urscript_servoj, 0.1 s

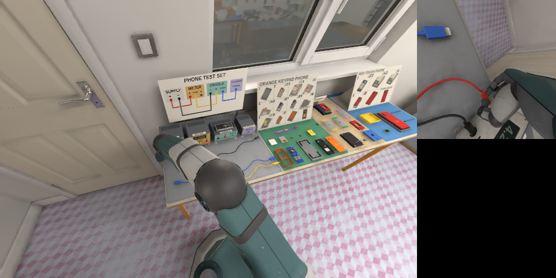R joints -87 49 77 29 -79, 124 664 28, 60 20 -77, -76 43 -49, 2, tips 18 34 106, 19 57 108, 6 45 63. Torso joints 473. Base. Head 46 52. Camera -8 227 696, 43 44 -79, 72 -70 0
servoj([-1.5195, 0.8522, 1.3498, 0.5094, -1.3838])
rq_move(250)
set_thumb([0.018, 0.034, 0.106])
set_index([0.019, 0.057, 0.108])
set_middle([0.006, 0.045, 0.063])
set_torso([0.473])
set_base([0.000, 0.000, 0.0000])
set_head([0.8021, 0.9089])

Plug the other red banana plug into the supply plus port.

servoj([-1.5104, 0.8951, 1.2819, 0.5349, -1.3843])
rq_move(255)
set_thumb([0.018, 0.038, 0.105])
set_index([0.019, 0.053, 0.106])
set_base([0.000, 0.000, 0.0001])
